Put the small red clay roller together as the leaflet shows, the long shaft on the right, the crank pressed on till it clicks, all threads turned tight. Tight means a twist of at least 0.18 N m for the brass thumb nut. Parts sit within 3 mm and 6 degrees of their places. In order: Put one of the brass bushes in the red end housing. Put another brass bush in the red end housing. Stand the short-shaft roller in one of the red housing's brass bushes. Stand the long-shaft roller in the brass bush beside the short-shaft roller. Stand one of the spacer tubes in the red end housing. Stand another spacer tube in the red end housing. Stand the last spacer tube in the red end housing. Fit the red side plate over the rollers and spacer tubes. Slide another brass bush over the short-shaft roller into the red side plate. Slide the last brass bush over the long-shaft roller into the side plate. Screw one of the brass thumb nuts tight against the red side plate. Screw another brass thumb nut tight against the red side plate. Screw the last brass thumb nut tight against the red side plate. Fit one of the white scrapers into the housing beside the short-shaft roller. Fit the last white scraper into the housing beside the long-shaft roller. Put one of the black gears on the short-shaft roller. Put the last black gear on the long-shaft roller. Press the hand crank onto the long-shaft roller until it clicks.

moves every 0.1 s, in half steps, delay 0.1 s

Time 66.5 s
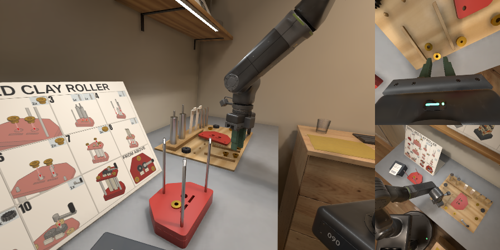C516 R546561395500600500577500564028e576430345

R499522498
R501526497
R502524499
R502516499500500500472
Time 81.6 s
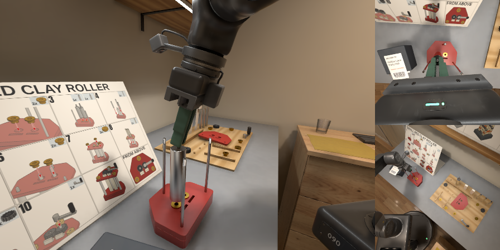C516 R495530325476597509535500594007e585422309

R502510499
R502510499
hold
hold
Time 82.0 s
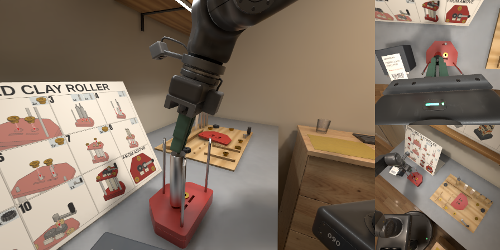C516 R495533324476597509535500594007e583422309

hold
R503500501
R503506501500500500510
R502506499500500500509
R502502499
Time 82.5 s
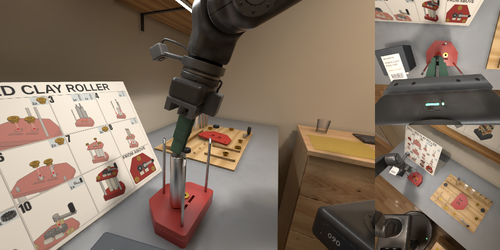C516 R495533325476597509535500594007e583422309

hold
hold
hold
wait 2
R500494500
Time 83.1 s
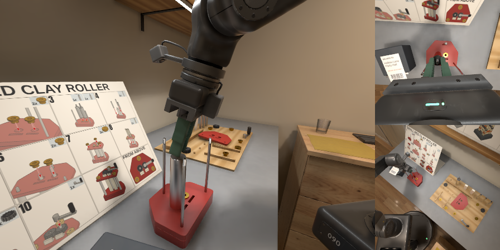C516 R495534324476597509535500594016e583422309

R500490500
R503484501
R503482501
R501480502
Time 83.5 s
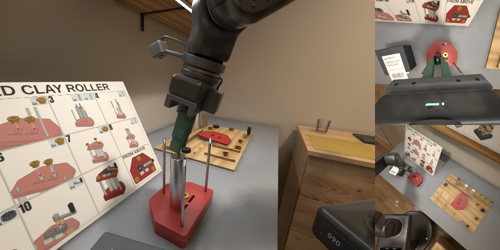C516 R495531325476597509535500594016e584422309

R500480504500502500500
R501480509
R501480513500502500500
R502478527500504500500
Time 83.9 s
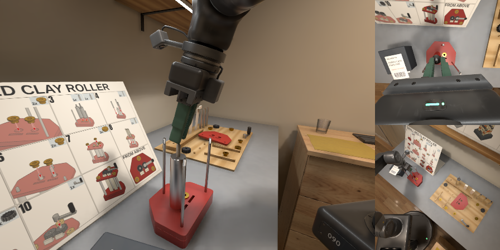C516 R495527326476597509536500593016e586421310

R501478546500506500500
R500480576500510500500
R500482599502512499508
R501486617502514499500
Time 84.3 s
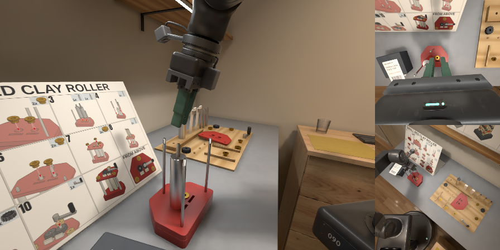C516 R494523339477597510541500591016e587421312

R502488624500514500500
R502490628501514502500
R501492629503516501500
R501492629502516499500
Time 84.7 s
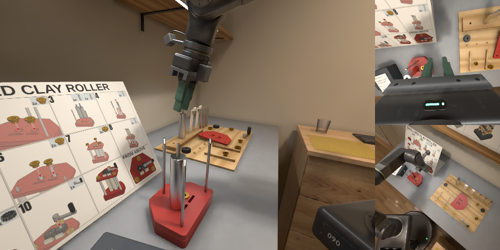C516 R494521365478597512550501587024e582423319

R501492629500516500500
R502492628501516502500
R501492626503516501500
R501492626502514499500
